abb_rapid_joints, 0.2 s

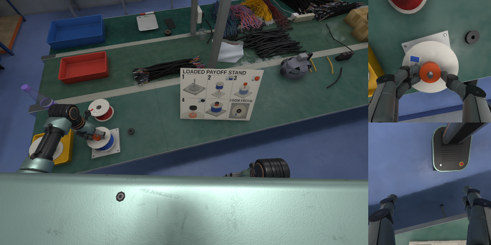R joints -42 6 135 4 -93 -86, 197 -249 143, 0 0 -100, 0 100 0, 126, tips 0 -75 146, 12 74 147, -12 74 147. L joints -4 37 90 37 -86 87, 394 449 111, 0 0 -100, -5 -100 0, 39, tips 0 30 145, 12 -27 146, -12 -25 146. Torso joints 851. Base. Camera 114 2 842, 45 1 -89, 2 -100 0
T_ROB_R: MoveAbsJ [-41.6,5.7,134.5,4.2,-92.8,-86.0], vmax, fine, tool0;
T_ROB_R: g_MoveTo 126.1;
T_ROB_R: Set_thumb [0.0,-74.9,145.6];
T_ROB_R: Set_index [11.5,73.6,146.7];
T_ROB_R: Set_middle [-11.5,73.6,146.7];
T_ROB_L: MoveAbsJ [-4.2,36.9,90.1,36.8,-85.9,87.1], vmax, fine, tool0;
T_ROB_L: g_MoveTo 39.0;
T_ROB_L: Set_thumb [0.0,30.0,145.2];
T_ROB_L: Set_index [11.5,-26.9,146.4];
T_ROB_L: Set_middle [-11.5,-25.4,146.3];
Set_torso [850.5];
Set_base [0.0,0.0,0.0];

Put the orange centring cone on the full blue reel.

T_ROB_L: MoveAbsJ [-4.5,38.5,92.5,38.4,-87.4,88.6], vmax, fine, tool0;
T_ROB_L: g_MoveTo 60.7;
T_ROB_L: Set_thumb [0.0,40.3,145.1];
T_ROB_L: Set_index [11.5,-38.7,146.3];
T_ROB_L: Set_middle [-11.5,-37.2,146.3];
Set_base [0.0,0.1,0.0];
